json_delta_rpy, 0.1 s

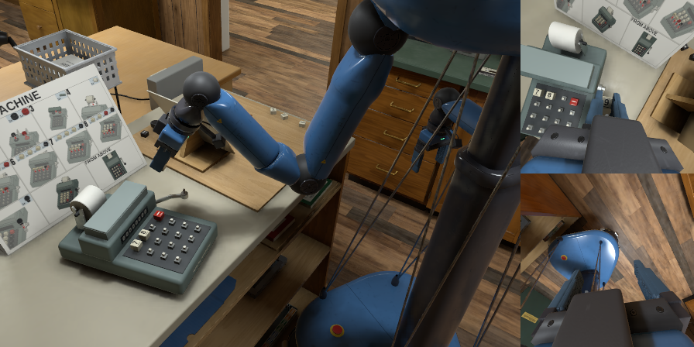R 210 -214 771, 0 0 -100, 0 -100 0, 94. L 279 613 997, 30 39 -87, 75 -66 -4, 18. Base. Camera -570 818 1636, 69 -38 -62, -46 -89 3

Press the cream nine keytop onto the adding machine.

{"left": {"position": {"x": -22.2, "y": 11.2, "z": -10.3}, "rotation": {"roll": -1.3, "pitch": 0.5, "yaw": -1.2}, "grip": 0.00}}
